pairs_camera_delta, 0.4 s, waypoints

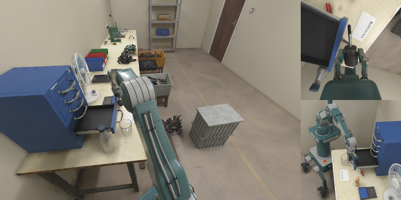R -201 16 806, -1 77 64, 85 -33 42, 33. Camera 713, 0 -77 -64

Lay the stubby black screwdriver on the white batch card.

position x=+50 y=+27 z=+68 rotation rx=+0.2 ry=+1.4 rz=+1.2 grip=-10
